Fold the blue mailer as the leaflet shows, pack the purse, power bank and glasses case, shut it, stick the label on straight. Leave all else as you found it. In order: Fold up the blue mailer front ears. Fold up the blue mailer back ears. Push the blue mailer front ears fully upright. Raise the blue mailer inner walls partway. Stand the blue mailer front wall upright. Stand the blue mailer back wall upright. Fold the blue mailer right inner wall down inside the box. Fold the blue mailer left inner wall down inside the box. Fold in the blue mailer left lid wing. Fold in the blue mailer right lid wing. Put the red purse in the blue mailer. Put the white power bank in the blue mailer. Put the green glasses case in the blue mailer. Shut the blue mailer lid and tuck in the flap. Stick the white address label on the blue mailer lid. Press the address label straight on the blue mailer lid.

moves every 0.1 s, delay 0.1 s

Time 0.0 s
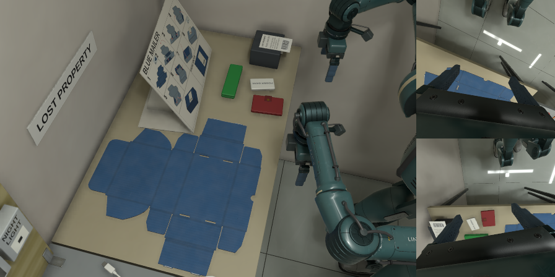C553 R595734493499600500494500400110e662688526 L565752413500600500494500400110e576706339

hold
R500497500 L500497500
R500490500e500491500 L500490500e500491500
R500483500e500483500 L500483500e500482500
R500480500e500479500 L500480500e500479500
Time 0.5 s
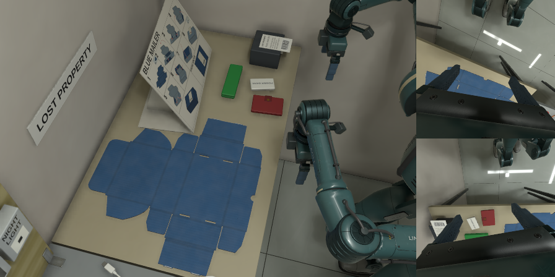C553 R594730493499600500494500400110e662687526 L565749413500600500494500400110e576705339

R500485500e500483501 L500485500e500483500
R500491500 L500491500
R500498500
hold
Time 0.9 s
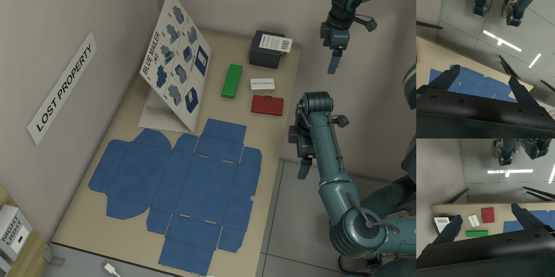C553 R595725493499600500494500400110e662680526 L565744413500600500494500400110e576698339

hold
hold
hold
B505503496
B516508489
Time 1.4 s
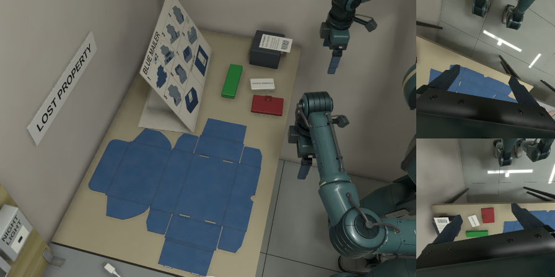C553 R595725493499600500494500400110e662680526 L565744413500600500494500400110e576698339

B530514480
B543520472
B551524466
B555526463
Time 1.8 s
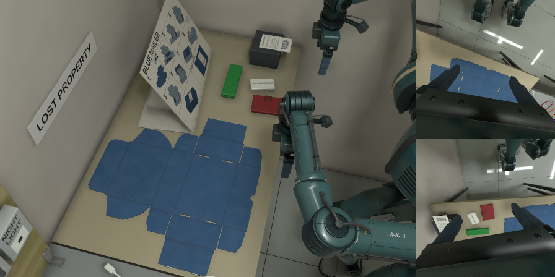C553 R587725492499600500488500401110e657680522 L552743414500600499488499401110e561698340

B555525463
B550523466
B542519471
B531515479
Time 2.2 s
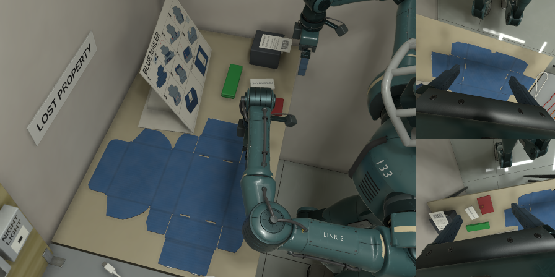C553 R574725491499600500477500403110e647680514 L531744417500600499477500403110e532698343

B517508488
hold
hold
hold
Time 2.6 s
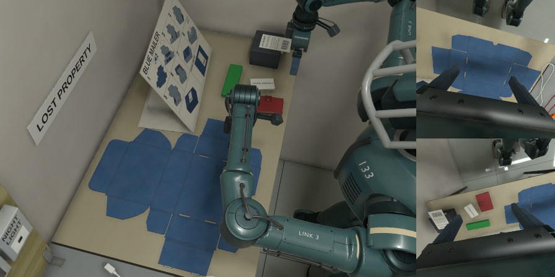C553 R570725491499600500474500403110e643680511 L525744419500600499474500403110e521698345

hold
hold
hold
hold
R499500500
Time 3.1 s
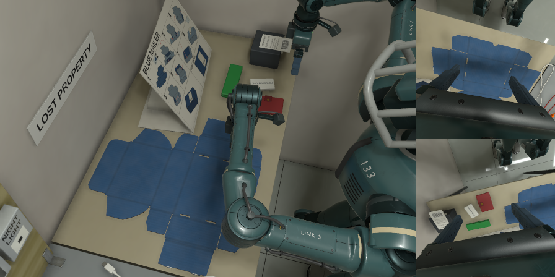C553 R570725491499600500474500403110e643680511 L526744419500600499474500403110e521698345

R497501500500498502500
R495501501499496504500
R492502501499495506500
R488502501499493508500
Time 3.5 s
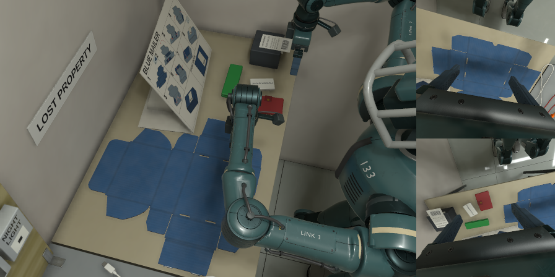C553 R569725491496600500477499403110e643681512 L525744419500600500474500403110e521698345

R484502501499490511500e504515505
R482501500499488514500e503519505
R479500500499487516500e503523506
R475498499500485518500
